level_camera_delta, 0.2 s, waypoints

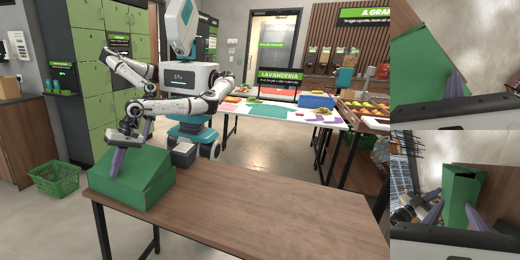R -246 384 874, -10 69 -72, 33 71 63, 66. L -298 447 682, -33 93 -17, -72 -36 -59, 0. Base. Camera 558, 1 36 93, 100 -2 0

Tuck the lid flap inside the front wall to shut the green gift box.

R499503498499500498500 L499504499500500500500 B500500500
